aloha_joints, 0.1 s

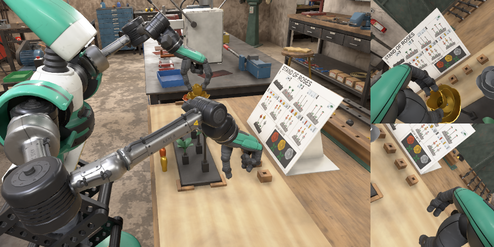R joints 95 75 -73 105 89 -63 4, 549 -302 165, 1 0 -100, 90 44 1, 43, tips 15 18 125, 24 76 126, 6 76 125, -10 41 66, -21 39 60. L joints 127 29 -87 108 77 -91 78, 496 9 291, 5 1 -100, -100 -1 -5, 31, tips 15 -23 124, 24 -69 125, 6 -69 125, -10 -41 60, -22 -41 54. Torso joints 190. Base. Camera 360 -895 598, 9 89 -44, 99 -12 -4
[2.222, 0.505, -1.512, 1.883, 1.348, -1.590, 1.368, 0.32, 0.015, -0.023, 0.124, 0.024, -0.069, 0.125, 0.006, -0.069, 0.125, -0.010, -0.041, 0.060, -0.022, -0.041, 0.054, 1.651, 1.317, -1.278, 1.840, 1.545, -1.103, 0.076, 0.45, 0.015, 0.018, 0.125, 0.024, 0.076, 0.126, 0.006, 0.076, 0.125, -0.010, 0.041, 0.066, -0.021, 0.039, 0.060, 0.190, 0.000, 0.000, 0.000]

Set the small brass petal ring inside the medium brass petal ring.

[2.209, 0.510, -1.521, 1.900, 1.334, -1.584, 1.382, 0.17, 0.016, -0.029, 0.123, 0.023, -0.065, 0.125, 0.006, -0.068, 0.124, -0.010, -0.041, 0.060, -0.021, -0.040, 0.054, 1.651, 1.317, -1.278, 1.841, 1.545, -1.103, 0.076, 0.45, 0.015, 0.017, 0.125, 0.024, 0.075, 0.126, 0.006, 0.076, 0.125, -0.010, 0.041, 0.066, -0.021, 0.039, 0.060, 0.190, 0.000, 0.000, 0.000]
